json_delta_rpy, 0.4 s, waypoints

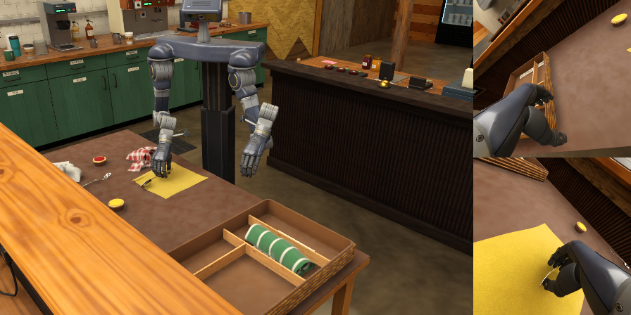R 367 -52 25, 3 9 -100, 100 9 4, 28, tips 15 25 125, 21 68 125, 4 68 125, -13 69 122, -28 70 109. L 447 383 173, 0 0 -100, -98 18 0, 75, tips 16 -2 124, 21 -92 125, 4 -92 125, -12 -93 121, -28 -94 108. Base. Camera 1871 869 964, -84 -32 -44, -36 93 0

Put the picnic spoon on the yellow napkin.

{"right": {"position": {"x": -0.7, "y": 0.3, "z": -1.4}, "rotation": {"roll": 0.1, "pitch": 0.0, "yaw": 0.0}, "thumb": {"thumb_x": 0.3, "thumb_y": -0.1, "thumb_z": 0.1}, "index": {"index_x": 0.0, "index_y": 0.1, "index_z": 0.0}, "middle": {"middle_x": -0.5, "middle_y": -0.4, "middle_z": -0.6}, "ring": {"ring_x": 1.0, "ring_y": 0.0, "ring_z": 0.0}, "little": {"little_x": -0.1, "little_y": 0.2, "little_z": 0.0}}, "left": {"position": {"x": 0.2, "y": 0.0, "z": -0.1}, "thumb": {"thumb_x": -0.1, "thumb_y": 0.0, "thumb_z": 0.0}, "index": {"index_x": 0.8, "index_y": -0.5, "index_z": 0.3}, "middle": {"middle_x": 0.1, "middle_y": -0.3, "middle_z": -0.2}, "ring": {"ring_x": 0.0, "ring_y": -0.4, "ring_z": 0.0}, "little": {"little_x": 0.0, "little_y": -0.2, "little_z": -0.1}}, "base": {"forward": 0.0, "left": 0.1, "turn_left": 0.0}}
